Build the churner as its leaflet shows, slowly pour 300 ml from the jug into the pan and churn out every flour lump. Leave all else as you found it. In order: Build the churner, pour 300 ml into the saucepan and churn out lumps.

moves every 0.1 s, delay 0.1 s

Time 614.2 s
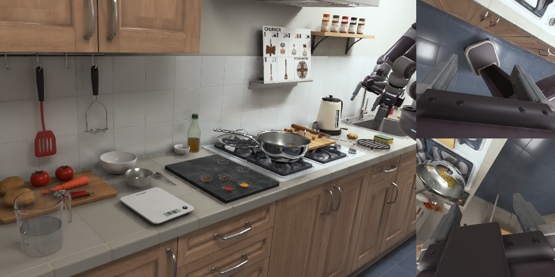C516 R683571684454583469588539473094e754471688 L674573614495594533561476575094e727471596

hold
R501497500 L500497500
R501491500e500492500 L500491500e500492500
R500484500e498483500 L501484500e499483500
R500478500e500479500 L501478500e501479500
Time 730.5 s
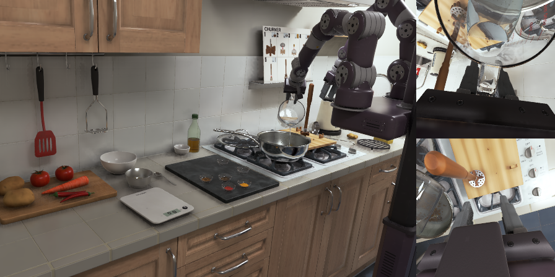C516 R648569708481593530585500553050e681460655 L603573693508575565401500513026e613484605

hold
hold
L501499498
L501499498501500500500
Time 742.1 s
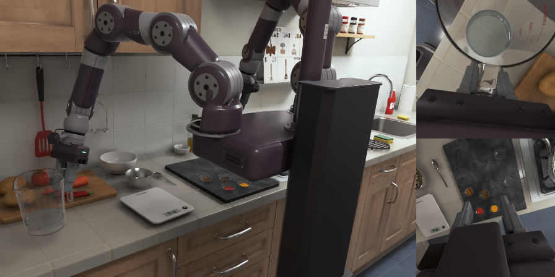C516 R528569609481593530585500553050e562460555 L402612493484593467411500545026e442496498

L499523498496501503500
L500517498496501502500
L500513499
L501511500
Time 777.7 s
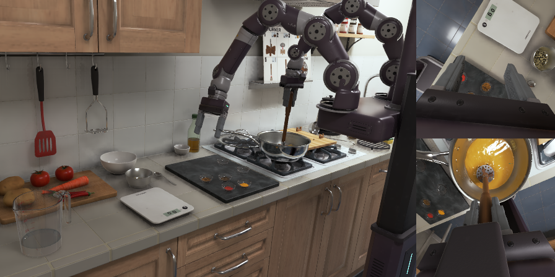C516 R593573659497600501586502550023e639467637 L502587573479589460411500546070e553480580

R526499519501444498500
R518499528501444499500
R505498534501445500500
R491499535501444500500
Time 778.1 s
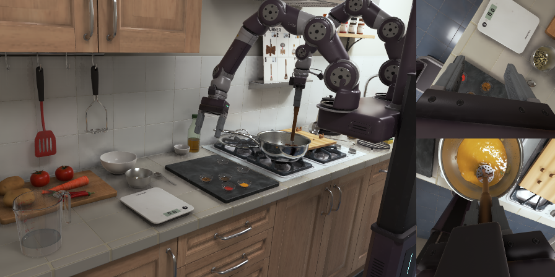C516 R602573668498600500518500598023e644465640 L502587573479589460411500546070e553480580

R478499529501443500500
R467499517502443500500
R463499501502444501500
R465498485501444501500
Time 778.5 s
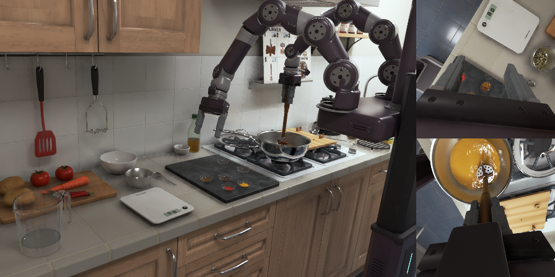C516 R592573678499600500436499577023e638471647 L502587573479589460411500546070e553480580

R474498472501443501500
R487498464501444501500
R501498461500466500500
R515499463499510500500
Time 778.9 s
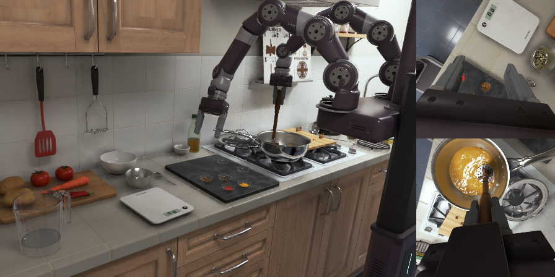C516 R581573666498600502400498506023e632473641 L502587573479589460411500546070e553480580

R527499472499544501500
R537498485499556500500
R541498499498558499500
R538499515498558499500
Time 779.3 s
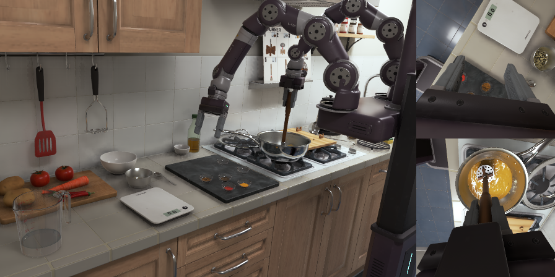C516 R593573655497600501422497562023e638467635 L502587573479589460411500546070e553480580

R530499528499559500500
R517499537499558500500
R503499541499558500500
R487499539500557500500
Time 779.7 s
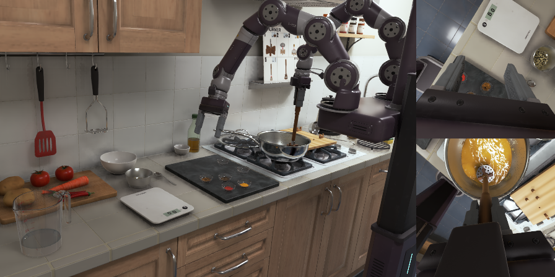C516 R604573667498600500498500600023e645465639 L503587573479589460411500546070e553480580

R483499530501547500500
R491499514501524501500
R499499504501508501500
hold
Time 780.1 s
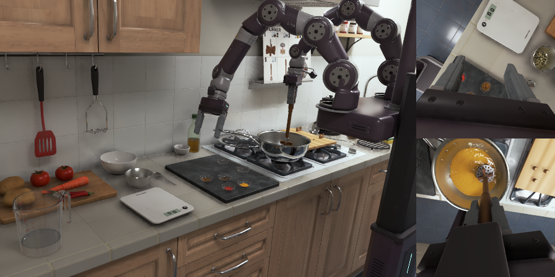C516 R598573678498600500549501587023e641469646 L502587573479589460411500546070e553480580

hold
hold
hold
R502499502
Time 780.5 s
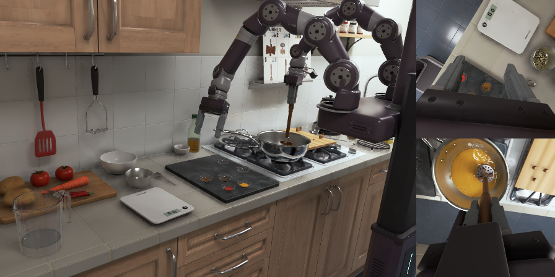C516 R599573678498600500550501587023e641469646 L502587573479589460411500546070e553480580

hold
hold
hold
hold
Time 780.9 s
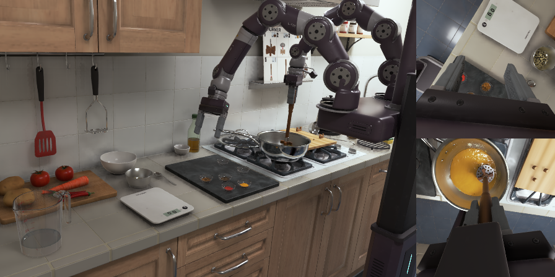C516 R599573678498600500550501587023e641469646 L502587573479589460411500546070e553480580

hold
R514499489501524499500
R525497477501548499500
R522496466499555500500
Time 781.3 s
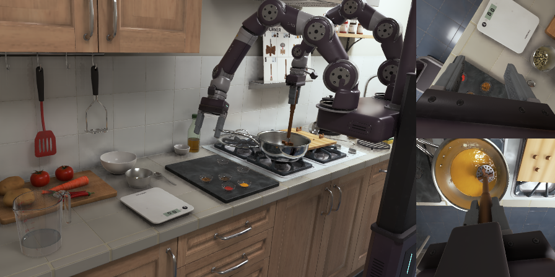C516 R602573675497600502570501572023e643468645 L502587573479589460411500546070e553480580

R510496461498557500500
R494497462498558500500
R479498467498556500500
R467499478499556500500
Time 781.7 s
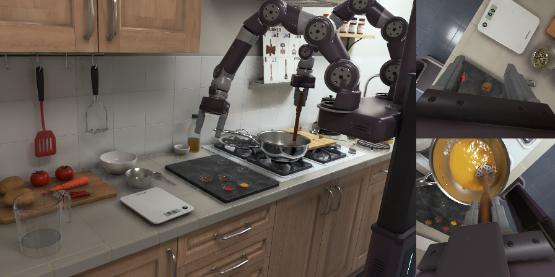C516 R602572659498600501600502492023e646463636 L503587573479589460411500546070e553480580

R461499491499556501500
R462499505500557502500
R466499518500549502500
R474498530500509502500
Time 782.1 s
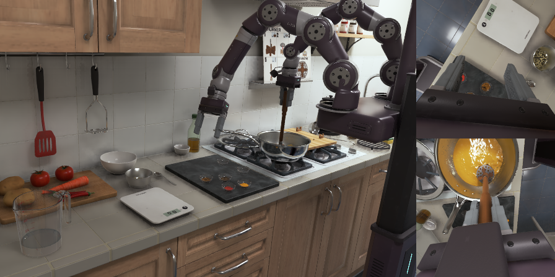C516 R586572658500600501560501420023e636468635 L502587573479589460411500546070e553480580

R485498539500465501500
R499499542501447501500
R512499540501443501500
R525499532501443501500
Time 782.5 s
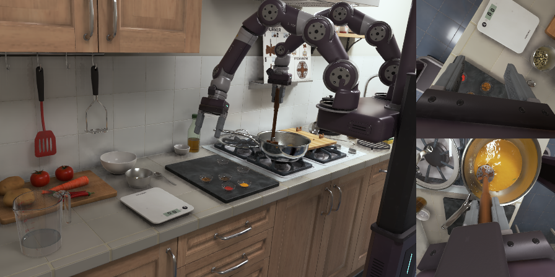C516 R582572674499600500591501458023e632474644 L502587573479589460411500546070e553480580

R535499522501443501500
R541499508503443501500
R541498492502444499500
R537499478502444498500
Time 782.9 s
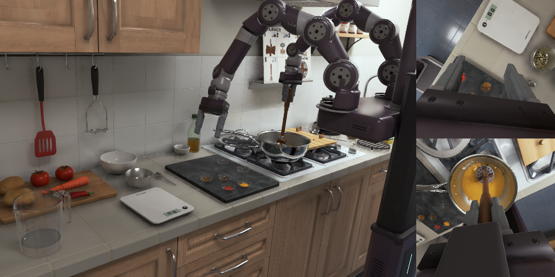C516 R597572680496600501591503542023e640470648 L502587573479589460411500546070e553480580

R528499466501443498500
R515499458501443497500
R501499455500443498500
R487499459500443498500
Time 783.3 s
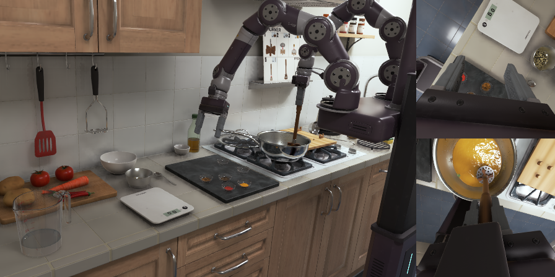C516 R605572665497600502527499596023e647464639 L503587573479589460411500546070e553480580

R475499467500444498500
R466499480500444499500
R461499492499443500500
R462499507500443500500
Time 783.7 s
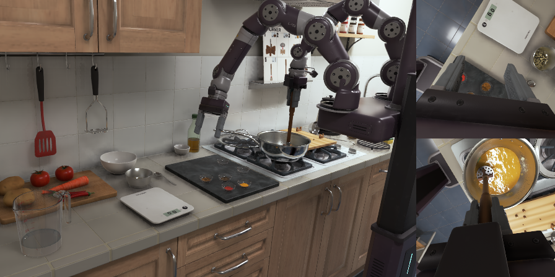C516 R592572654499600501443499582023e640465634 L502587573479589460411500546070e553480580

R467499521501444501500
R478499533500444502500
R491499540500452502500
R505499541501492501500
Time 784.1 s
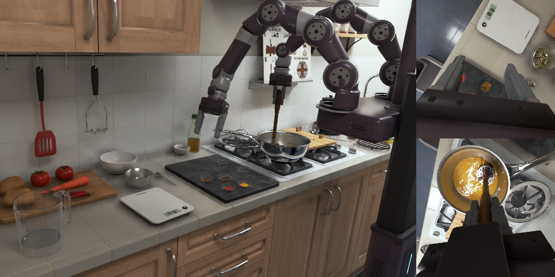C516 R580572665499600500401499511023e632473639 L502587573479589460411500546070e553480580

R516498538501535501500
R528498529500554501500
R536499519501557501500
R541499505501556499500
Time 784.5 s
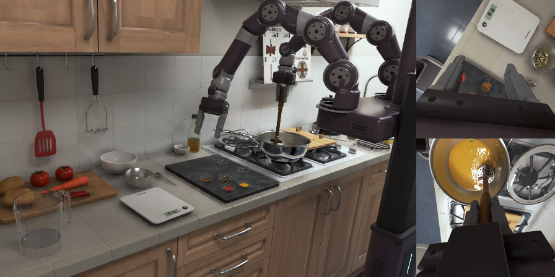C516 R591572679497600499425498566023e638472648 L502587573479589460411500546070e553480580

R541499492501556498500
R535499478500557498500
R526499468499557498500
R512499462499556499500
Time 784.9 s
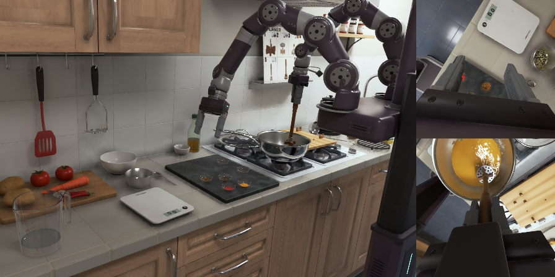C516 R605572671497600502501498600023e646465641 L502587573479589460411500546070e553480580

R498499460499556499500
R484499464498557500500
R472499472498557501500
R463499484499557501500
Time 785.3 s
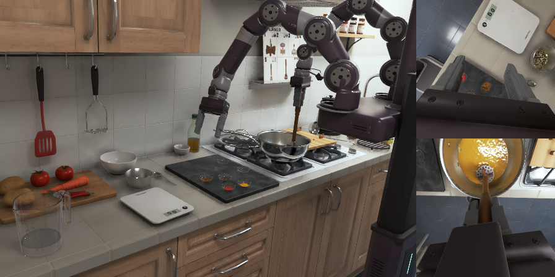C516 R600572657499600501570500572023e645464635 L503587573479589460411500546070e553480580

R460499497500557501500
R463499512500557502500
R469499525500556502500
R481498535500557502500
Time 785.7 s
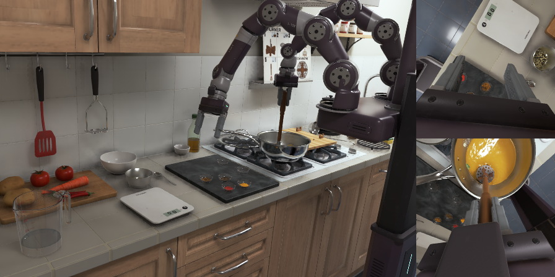C516 R583572659500600501600500493023e634470636 L502587573479589460411500546070e553480580

R493499540500557502500
R509499540500557502500
R522498536501549501500
R532498526502508501500
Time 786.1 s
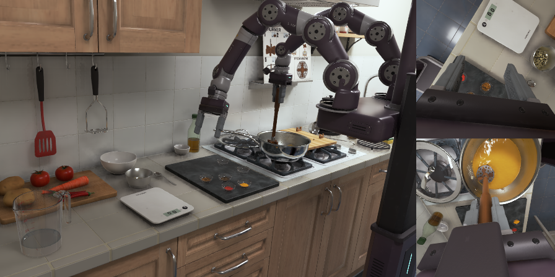C516 R584572676499600499560500420023e632475645 L502587573479589460411500546070e553480580

R538499516502465501500
R540499502502446500500
R539499488502443499500
R532499474501442498500
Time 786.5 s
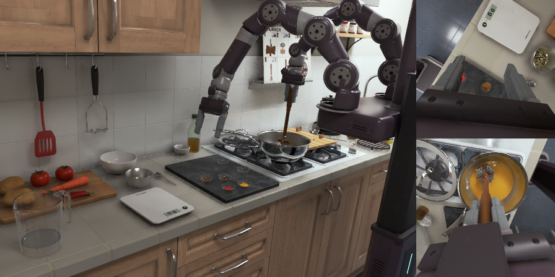C516 R600572680497600501590504457023e641469647 L502587573479589460411500546070e553480580

R522499464501443497500
R507498458501443498500
R494499456500442498500
R479499464500443498500
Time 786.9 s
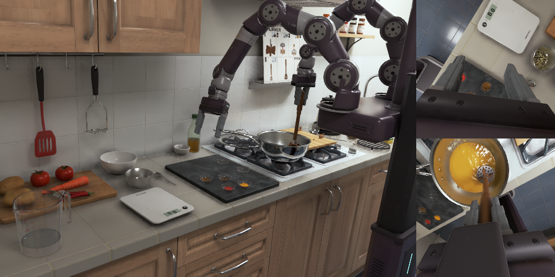C516 R605572664498600502591501541023e647463638 L503587573479589460411500546070e553480580

R468499472499443499500
R460499485499442500500
R459500498500443500500
R462499513501442501500
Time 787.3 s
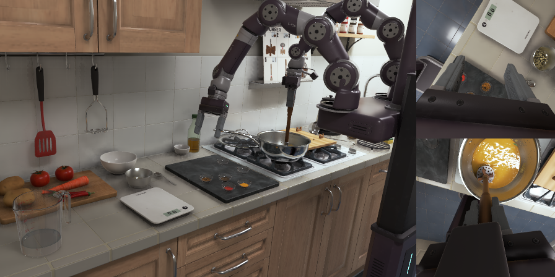C516 R590572655499600500527500596023e639466634 L502587573479589460411500546070e553480580

R470499525501443501500
R483498534501443501500
R495498540501442501500
R511499539501443501500
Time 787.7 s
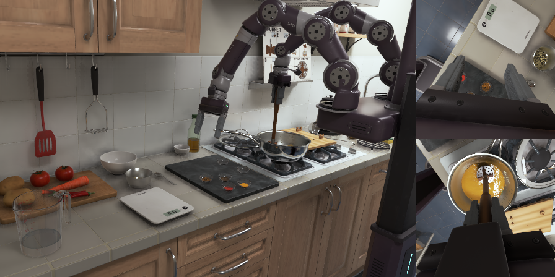C516 R579572667499600501443499582023e631473640 L502587573479589460411500546070e553480580

R525499534501444500500
R536499525502443501500
R543499512502450500500
R542499498502491499500
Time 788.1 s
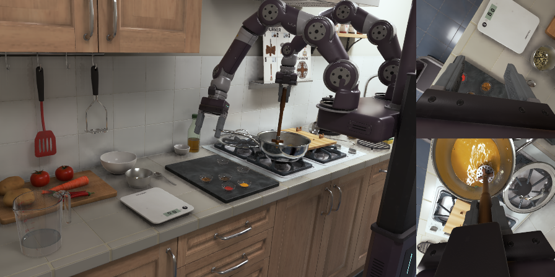C516 R592572679497600500401497511023e637472647 L502587573479589460411500546070e553480580

R538498484500535498500
R530499471500554498500
R519499463499556499500
R504499459498556499500
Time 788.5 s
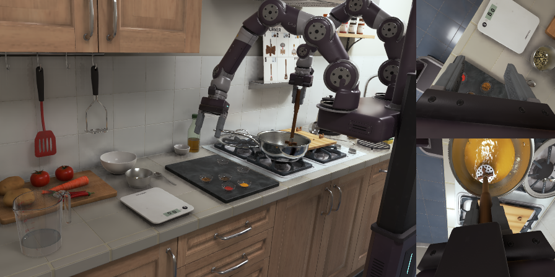C516 R605572670497600502418496557023e646465642 L502587573479589460411500546070e553480580

R490498461498556499500
R476499468498557500500
R465499477499558501500
R460499491499557501500
